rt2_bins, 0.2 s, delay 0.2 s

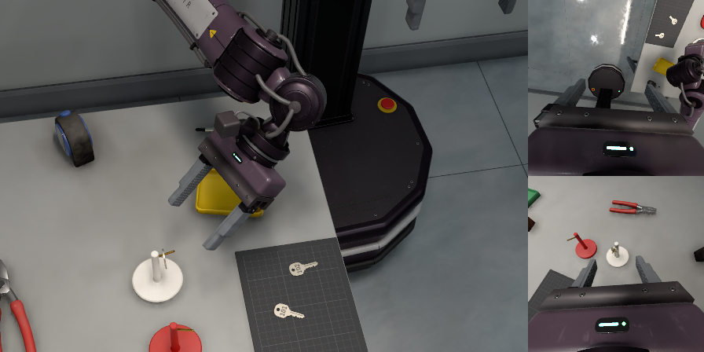R 563 -433 111, 26 -70 -66, -93 -36 2, 71. L 504 -92 361, 0 0 -100, 0 -100 0, 110. Camera 1167 -551 1097, -54 19 -82, 26 96 4

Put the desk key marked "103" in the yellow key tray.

0 133 129 114 122 125 102 161 128 128 128 128 128 128 0
